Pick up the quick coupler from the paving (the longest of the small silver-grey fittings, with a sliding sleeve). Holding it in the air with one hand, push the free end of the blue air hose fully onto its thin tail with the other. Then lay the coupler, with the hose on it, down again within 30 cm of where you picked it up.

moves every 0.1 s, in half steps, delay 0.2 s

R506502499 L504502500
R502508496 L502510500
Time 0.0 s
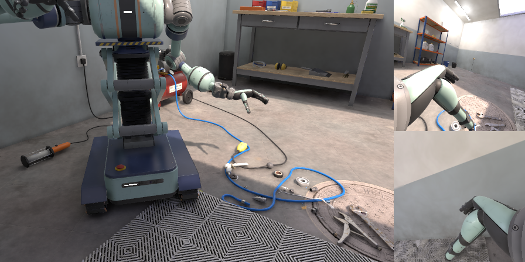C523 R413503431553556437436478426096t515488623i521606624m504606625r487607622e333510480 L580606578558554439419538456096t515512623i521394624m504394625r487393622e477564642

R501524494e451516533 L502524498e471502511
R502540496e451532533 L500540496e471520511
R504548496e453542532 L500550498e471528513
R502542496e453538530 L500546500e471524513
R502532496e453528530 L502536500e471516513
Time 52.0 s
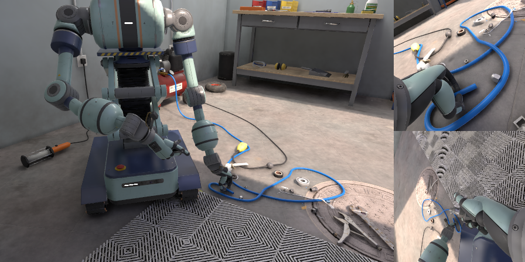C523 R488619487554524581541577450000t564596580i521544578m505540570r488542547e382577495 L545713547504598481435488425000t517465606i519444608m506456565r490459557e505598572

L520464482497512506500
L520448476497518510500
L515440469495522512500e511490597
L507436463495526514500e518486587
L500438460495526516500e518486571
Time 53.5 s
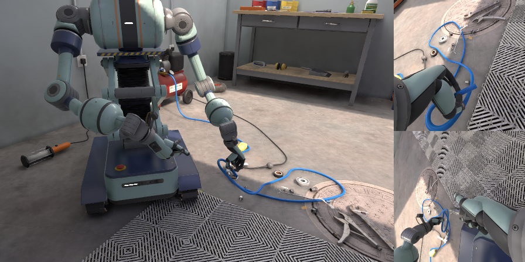C523 R489619487554524581541577450000t564596580i521544578m505540570r488542547e382577495 L547673528468593480415463463000t517464606i519444608m506455563r490458556e517593600

hold
hold
hold
hold
L504506498
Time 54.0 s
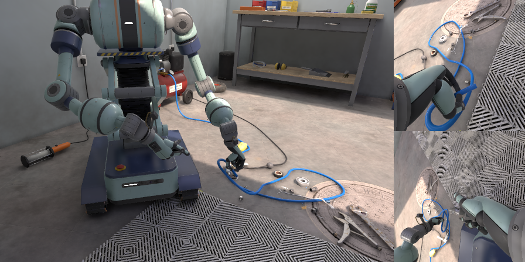C523 R488619487554524581541577450000t564596580i521544578m505540570r488542547e382577495 L547672528467592480415462463000t517464606i519444608m506455563r490458556e518593600

hold
hold
hold
R508510497490494499500 L498488496500506504500
R514514497480490498500 L495468494499510508500
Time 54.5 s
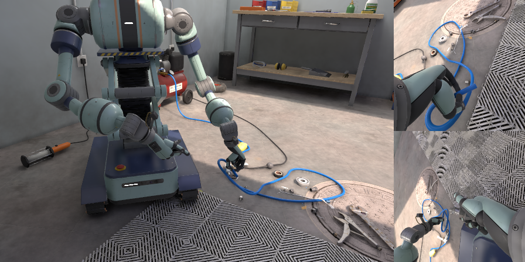C523 R488619487554524581541577450000t564596580i521544578m505540570r488542547e382577495 L547672528467592480415462463000t517464606i519444608m506455563r490458556e518593600

R520518496474486498500 L493456493497514512500
R520520494472484499500 L489450493497516516500e525480536
R520520496470482499500 L487446489497518516500e527478534
R520518496468482499500 L485446487497518516500e525480528
R520518496468482499500 L483446487496518518500
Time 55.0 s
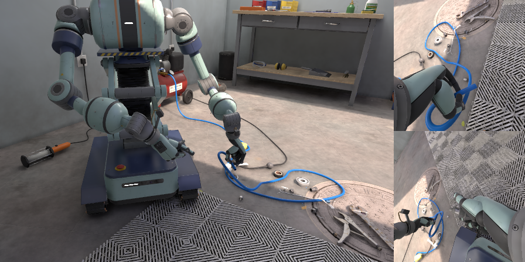C523 R492622487545539580548565441000t564596580i521544578m505540570r488542547e386576494 L545661526457589482416454473000t517464606i519444608m506455563r490458556e522591603

R520520496470482499500 L481448488496518520500
R520520498470482499500 L477452486498518518500
R520520496468484499500e481492488 L474454482498518518500
R520518498468484499500e479492488 L472456480496520520500
R520518498470482497500e481494492 L470458479496520520500
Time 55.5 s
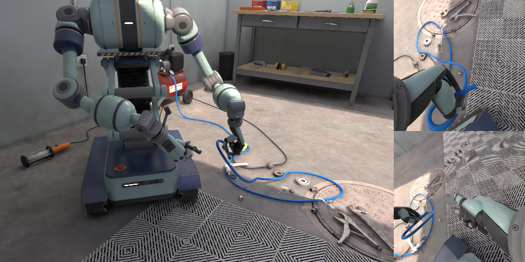C523 R495626487534559573559547434000t564596580i521544578m505540570r488542547e391575494 L539647524443581487420441487000t517464606i519444608m506455563r490458556e528587605

R520520498470482497500 L466464479498520518500
R518522496468482499500 L466466477498518518500
R520520498468482499500 L464472479496518518500
R520520498470484499500 L464476479495516516500
R520520498470484499500 L466480479497516514500
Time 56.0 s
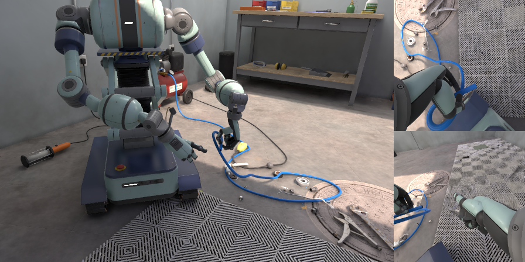C523 R500632486525579556571524434000t564596580i521544578m505540570r488542547e395573493 L529634519427568497431427503000t517464606i519444608m506455563r490458556e531586601

R520522500470482499500 L468484479497514514500
R520522500470482499500 L470488481497514514500
R518522498472484499500 L470490483499512512500
R516520499476486498500 L472492482499510510500
R512516499482490500500 L476496484499508508500
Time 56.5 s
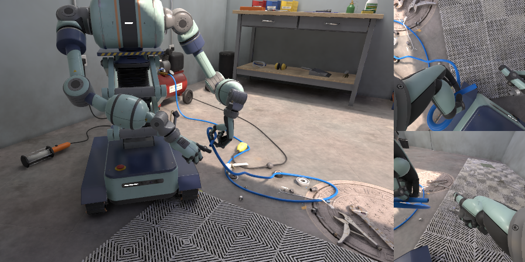C523 R504636486519592535581505442000t564596580i521544578m505540570r488542547e399573495 L519628514419559505442419514000t517464606i519444608m506455563r490458556e531587596

R508512499490494499500 L479498488499508508500
L483498489499506508500
L491500493498504504500
hold
hold
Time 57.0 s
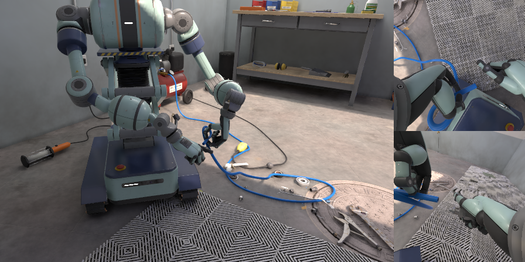C523 R505638486518595526585498447000t564596580i521544578m505540570r488542547e401573496 L513625511416553510449416519000t517464606i519444608m506455563r490458556e531589592

hold
hold
hold
R504506498 L502504496
hold
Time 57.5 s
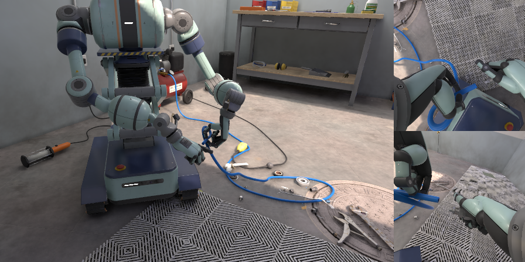C523 R505638486518595526585498447000t564596580i521544578m505540570r488542547e401573496 L513625511416553510449416520000t517464606i519444608m506455563r490458556e531589592

hold
hold
hold
L493510491504502500500
L484514483506504499500e511496487
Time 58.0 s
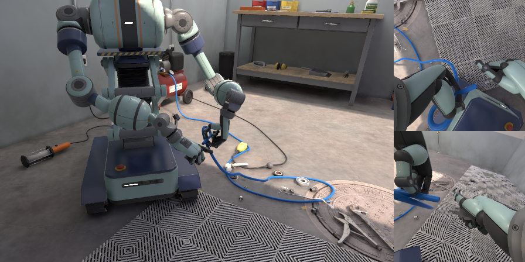C523 R505638486518595526585498447000t564596580i521544578m505540570r488542547e401573496 L513625511416553510449416520000t517464606i519444608m506455563r490458556e531589591

L484514481504504500500e517492486
L488510483502504498500e515492491
R504504498 L493508487e507498491
L497506488e502500496
R504506498
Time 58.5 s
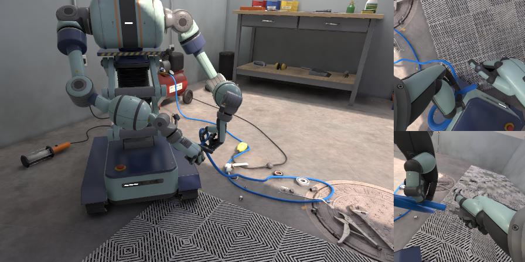C523 R505638486518595526585498447000t564596580i521544578m505540570r488542547e401574496 L509627508417554514449416519000t517464606i519444608m506455563r490458556e533588587

hold
L502504498
hold
hold
L502504496
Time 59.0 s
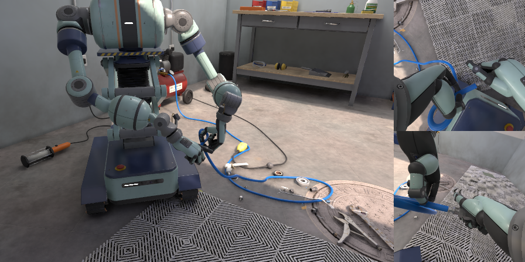C523 R506638486518595526585498447000t564596580i521544578m505540570r488542547e401574496 L509627507417554514449416519000t517464606i519444608m506455563r490458556e533588586

hold
L499504494
L499504494
L499504494
L499504494
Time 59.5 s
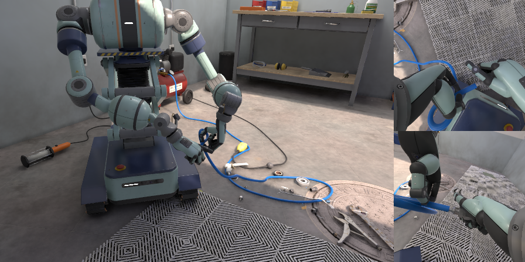C523 R506638486518595526585498447000t564596580i521544578m505540570r488542547e401574496 L509627506417554514449416519000t517464606i519444608m506455563r490458556e533588586

L499504492
L499504492
Ri501500496m500501497r500501501
hold
Rm500501496
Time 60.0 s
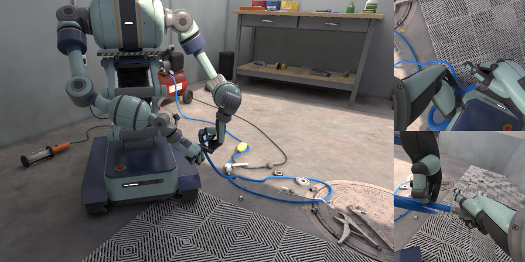C523 R505638486518595526585498447000t564596580i521544578m505540570r488542547e401574496 L509627505417554514449416519000t517464606i519444608m506455563r490458556e533588585

Ri500500495
Ri500499493m500502493r499502498 Lt502487493i503513492r500499500
L499504494t502485492i503515491
Li503515490
Rm500502493 L499504494
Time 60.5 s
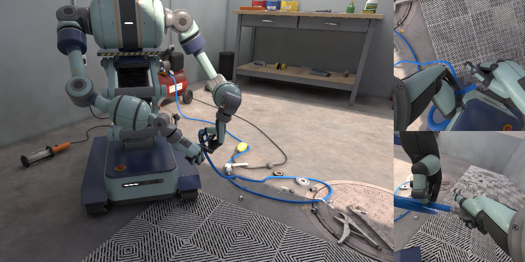C523 R505638486518595526585498447000t564596579i522544577m505539570r488542547e401573496 L509627505417554514449416519000t517464606i519444608m506455563r490457556e533588585

L497504492
Rm500502493 L497504490
Ri500500493 L497504490
L497504490500500502500
L497504490
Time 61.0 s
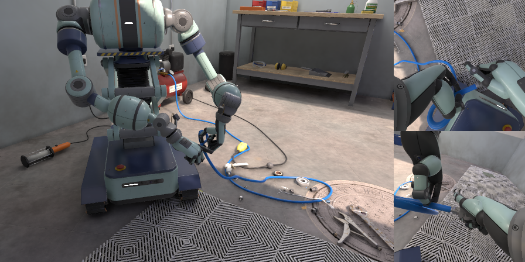C523 R505638486519595527585498447000t564596579i522543577m505539568r487542547e401573496 L508627504417554514448416519000t516464606i519444608m506455563r490457556e533588584

Ri501500493m500502493
hold
hold
Ri500500493 L497502492504498498500e506498495
L495500492508494497500e511494491
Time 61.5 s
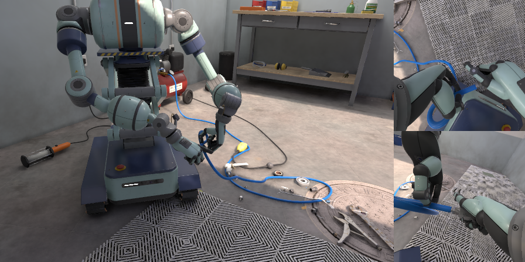C523 R505638485519594527585498447000t564596579i522542576m505538568r487542547e401573495 L508627504417554514449416518000t516464606i519444608m506455563r490457556e533588583

L495500490508494497500e513490493
Rm501502493 Lt505485492e514490495
Ri501500493
hold
L499502492
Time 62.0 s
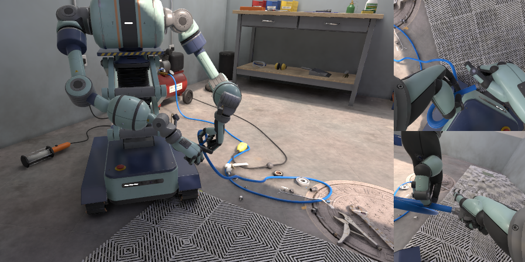C523 R505638485519594527585498447000t564596579i521542576m505538567r487542547e401573495 L508627504417555513447416512000t516464606i519444608m506455563r490457556e535587582

Rm500502493
hold
L499502490
L497502488502502500500
L497502488
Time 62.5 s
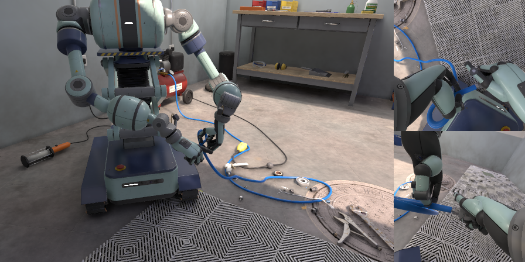C523 R505638485519594527585498447000t564596579i522542576m505537567r487542547e401573495 L508627504417555513447416512000t516464606i519444608m506455563r490457556e536586582

L497502488
Rm500502493 L497502486
hold
hold
hold
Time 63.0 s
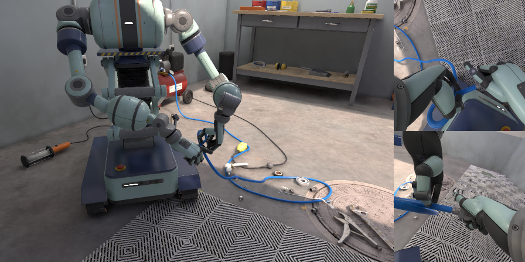C523 R505638485519594527585498447000t564596579i522542576m505537567r487542547e401573495 L507627503418555514446416512000t516464606i519444608m506455563r490457556e536586581

Rm501503493 L497502488503500506500
L497504486503502514500
L499504484503502516500e503498484
L499504484505502516500e509494485
L497502484505500516500e513492485
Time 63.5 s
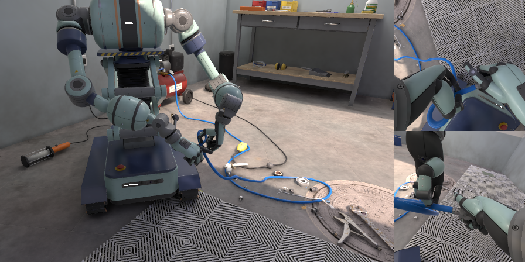C523 R505638485519594527585498447000t564596579i522541576m505537567r487542547e400573495 L507627502415550516451413510000t515464606i519444608m506455563r490457556e535587579

L497502486505500516500e511492487
Le507494491
Lt507485491
L497502488
hold
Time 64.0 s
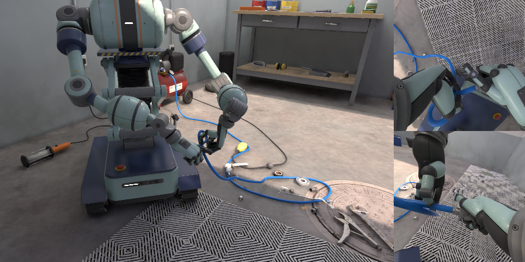C523 R505638484519594528584499446000t564596579i522541576m505537567r487542547e400573495 L507626502410540518460408506000t515464606i519444608m506455563r490457556e538585576

hold
L497500486498500496500t507482489i503518488
L495500486497500488500t507479486i504521485
L495500486497500484500t508478485i505521484
L493500487497500484500i505521484
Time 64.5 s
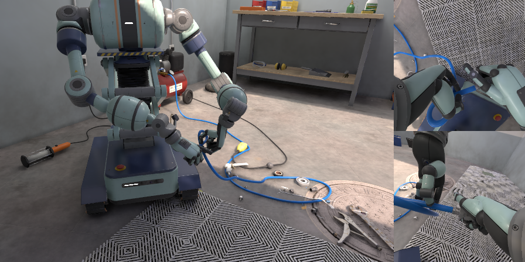C523 R505638484519594528584499446000t564596579i522541576m505537567r487542547e400573495 L507626502411542517458409507000t515464606i519444608m506455563r490457556e538585576

L495500486495500486500
L495500486495500486500
hold
hold
L497502486498502500500
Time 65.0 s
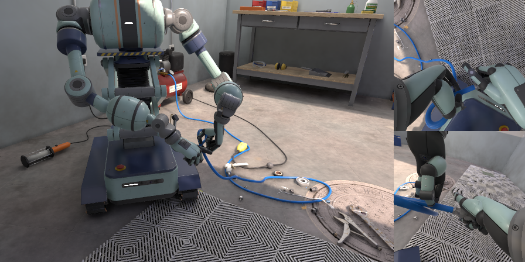C523 R505638484519594528584499446000t564596579i522541576m505537567r487542547e400573495 L507626501418555515446416509000t516463606i518444608m506455563r490457556e539584578

hold
Lt507477485i506522483
L497504486496504504500t507476483i506523481
L499506484495506510500
L499506484497506512500i506524481
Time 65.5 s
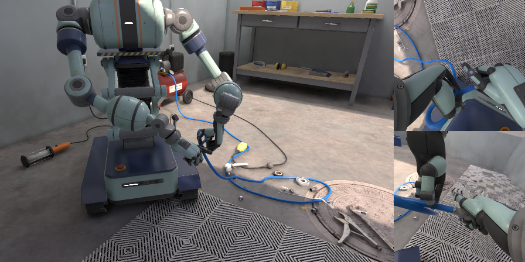C523 R505638484519594528584499446000t564596579i522541576m505537567r487542547e400573495 L507626501418555516446417510000t516463606i518444608m506455563r490457556e539584578

L497504484499504512500
L496502482499502510500
L496502482501502510500t505476483
Rm500503493
Ri501500493
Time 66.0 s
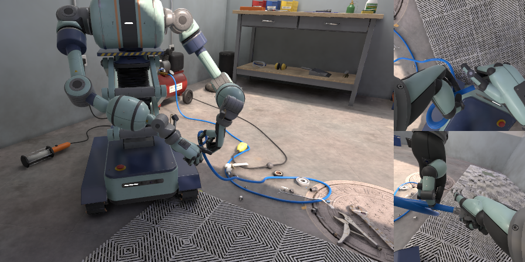C523 R504638484519594528584499446000t564596579i522541576m505537566r487542547e400573495 L507627500414547518454412512000t516463606i518444608m506455563r490457556e538585577

hold
hold
hold
L495498486508500497500
L495496484516500495500e511488469
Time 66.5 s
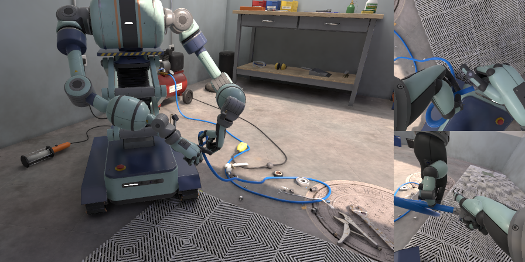C523 R505638484519594528584498446000t564596579i522541576m505536566r487542547e400573495 L507627500413546518456411512000t514463606i518444609m506455563r490457556e538585576

L496498482512506495500e517482468
Ri500500493 L499500484502510500500e516484478
L497502486494510503500e509492493
L497504484488508505500
Ri501500493m501503493 L495506486485504507500
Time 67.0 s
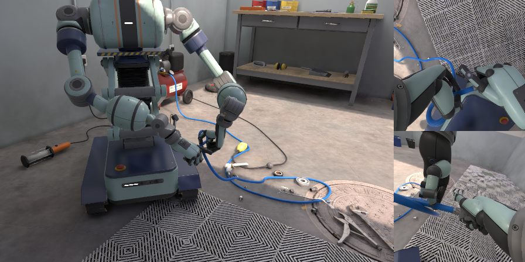C523 R505638484519594528584498446000t564596579i521541576m505536566r487542547e400573495 L507626500415547524453412506000t513463606i518444609m506455563r490457556e541582572

L495506488485498507500
Ri501501492 L495504488489492507500
Rm500503493 L493502489492488505500
Ri501501492 L493500489496484502500
L491500489502486500500
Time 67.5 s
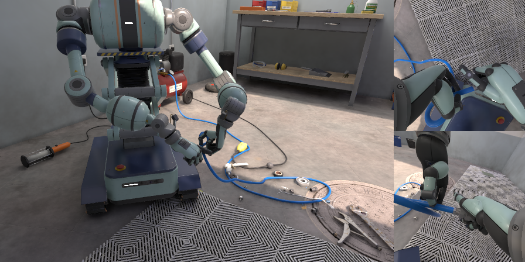C523 R504638484519594528584498446000t564596579i521540575m505536566r487542547e400573495 L507627500413545519457411515000t513463606i518444609m506455563r490457556e541582576

Rm501503493 L493498489508490499500
L493498487512492497500
L495496484514498495500
L495496484512504495500
L497498484510510497500
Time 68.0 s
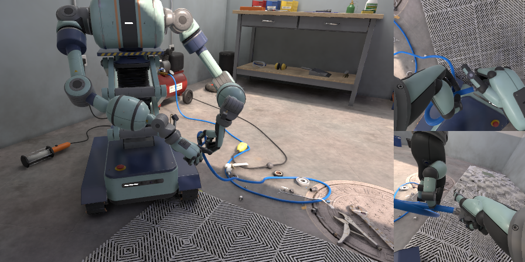C523 R505638484519594528584498446000t564596579i521540575m505536565r487542547e400573495 L506627500412546512454411505000t513463606i518444609m506455563r490457556e540583578

L499500484506514499500
L499502484494510503500
L497506486484504505500
Rm500503493 L497504486486502505500
Ri501501492
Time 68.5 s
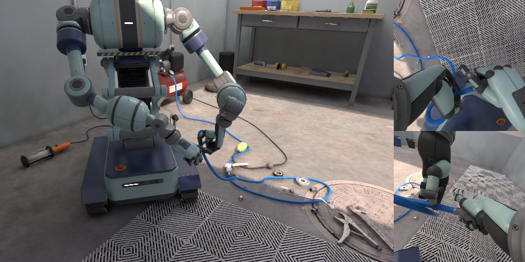C523 R505638484519594528584498446000t564596579i521540575m505535565r487542547e400573495 L506626499414547520453412505000t513463606i518444609m506455563r490457556e541582572

hold
Rm500503493
L495500486500500500500
L495500486508500497500
L495498486514500495500
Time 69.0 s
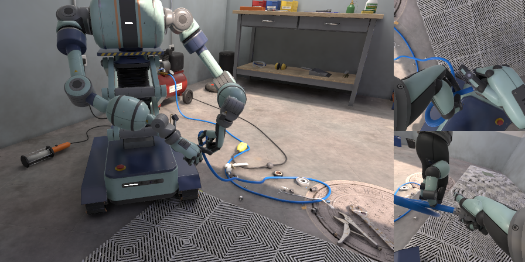C523 R505638484519594528584498446000t564596579i521540575m504535565r487542547e400573495 L506626499413546519455411509000t513463606i518444609m506455563r490457556e541582575

Rm501503492 L497498484508506497500
L497500484500510500500
L497504484492510503500
Ri501501492 L497504484486508505500
L495504486485504507500
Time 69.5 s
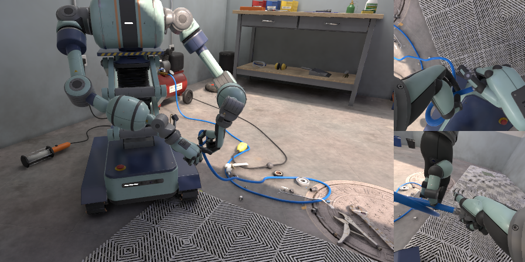C523 R505638484520594528584498446000t564596579i521540575m505535564r487542547e400573495 L507626499415547524452412504000t513463606i518444609m506455563r490457556e541582571

L493504487485498507500
Ri501501492 L493504489489492507500
L493502489493488507500
L493500489496486504500
L491500489502486500500
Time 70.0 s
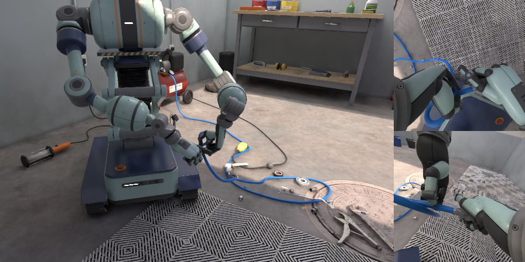C523 R504638484520594528584498446000t565596579i521539574m505534564r487542547e400573495 L506627499413545518457411513000t513463606i518444609m506455563r490457556e541583575

L491500487508488497500
L493498487510492497500
L495496484512500495500
L495498484512506495500
L496498482510510497500
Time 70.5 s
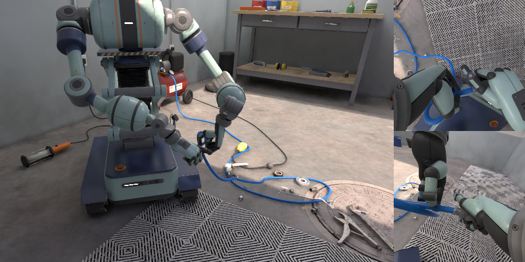C523 R505638484520594528584498446000t565596579i521539574m505534564r487542547e400573495 L506626499412546511454411504000t512463606i518444609m506455563r490457556e540583577

L498500482506512499500
L497502484494510503500
L497504486484504505500
hold
L495502486494502503500
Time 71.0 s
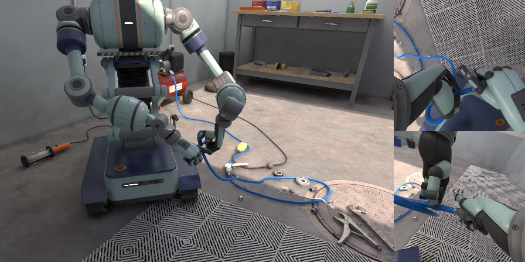C523 R504638484520594528584498446000t564596579i521539574m505534564r487542547e400573495 L506626499414547519453412504000t512462606i518444609m506455563r490457556e540582572

Rm500504492
hold
Ri501501492 L495500486500500500500
L495498486508500497500
L495498484514502495500
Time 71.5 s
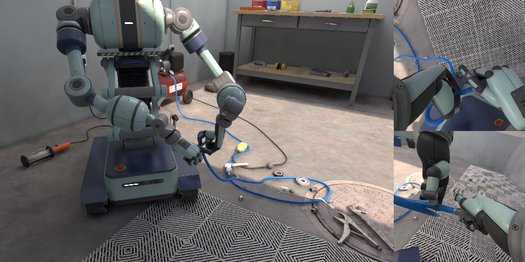C523 R504638484520594528584498446000t564596579i521539574m504534563r487542547e400573495 L506626499413546518454411507000t513463606i518444609m506455563r490457556e541583574

L496500482508506497500
L496500482498512500500
L497502484492512505500
L497504484488508505500
L495504486485502507500
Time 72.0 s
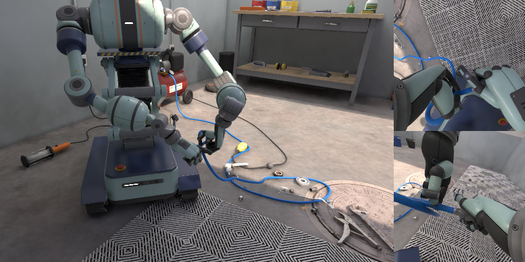C523 R504638484520594528584498446000t564596579i521538574m504534563r487542547e400573495 L506626499415547525452412504000t512462606i518444609m506455563r490457556e541582570

L495504486485498507500
L493504487489492507500
L493502487490488505500
L491500489496486502500
L491500489502486502500
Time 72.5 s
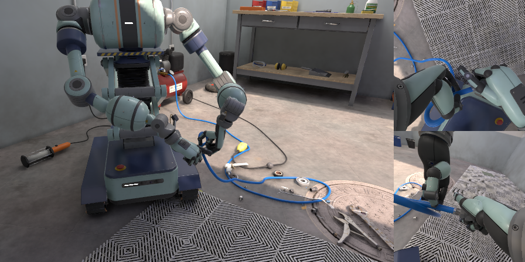C523 R504638484519594528584498446000t564596579i521538574m504534563r487542547e400573495 L506627499413545518456411512000t512463606i518444609m506455563r490457556e541583574

L491498487508488499500
L493498485510492497500
L495498484512500495500
L494498482512506495500
L496498482510510495500
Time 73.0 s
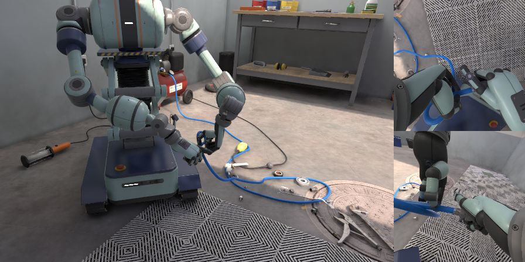C523 R504638484520594528584498446000t565596579i521538574m504534563r487542547e400573495 L505626499412546511454411503000t512462605i518444609m506455563r490457556e540583576

L496498482504512498500
L497502484494510503500
L497504486487506507500
L495502486489502507500
hold
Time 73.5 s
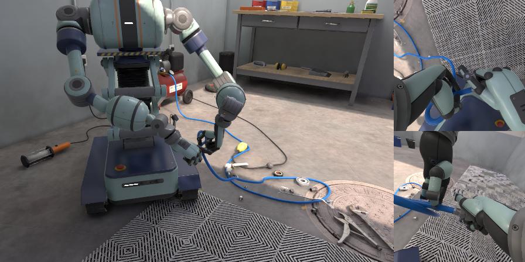C523 R504638484520594528584498446000t564596579i521538574m504534563r487542547e400573495 L506626498414547519452412502000t512462605i518444609m506455563r490457556e540582571

hold
hold
L495500484504500498500
L495498484510502495500
L494500482508506497500
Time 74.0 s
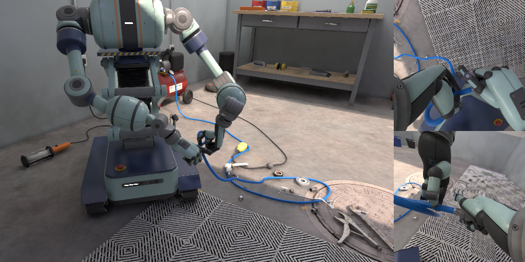C523 R504638484520594528584498446000t564596579i521538574m504534563r487542547e400573495 L506626498413546518454412505000t512462605i518444609m506455563r490457556e540583573

L496500482498512500500
L497502484490512503500
L497502484488508505500
L497502484487502507500
L495502486487498507500
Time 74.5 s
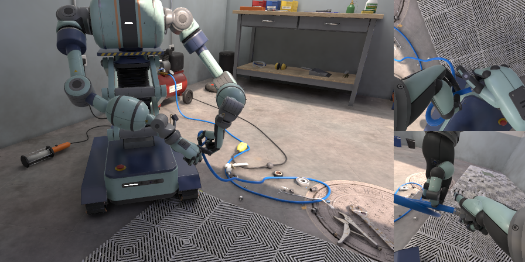C523 R504638484520594528584498446000t564596579i521538574m504534563r487542547e400573495 L506626498415547524453412506000t512462605i518444609m506455563r490457556e541582570

Ri501501492m501504493 L493502487489492507500
L493502487492490505500
Rm501504493 L493502487496488502500
L491500487500488502500
Ri502501492 L491500487506490499500
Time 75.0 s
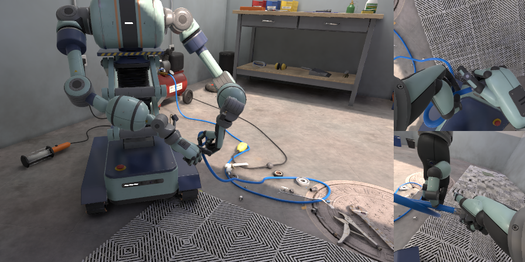C523 R504638484520594528584498446000t564596579i521538573m504533562r487542547e400573495 L506627498413546517456411511000t512462605i518444609m506455563r490457556e540583575

L491498487510494497500
L493498485510500495500
Ri501502492 L493498485510504495500
L494500482508510497500
L494500482504512500500
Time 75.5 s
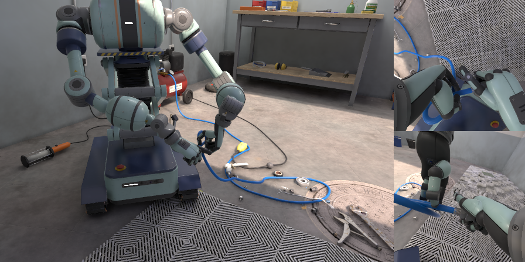C523 R504638484520594528584498447000t565596579i521537573m505533562r487542547e400573495 L505626498413547514452412501000t511462605i518444609m506455563r490457556e540583574

L495502484494508503500
L495502486486504505500
L495502486
hold
hold
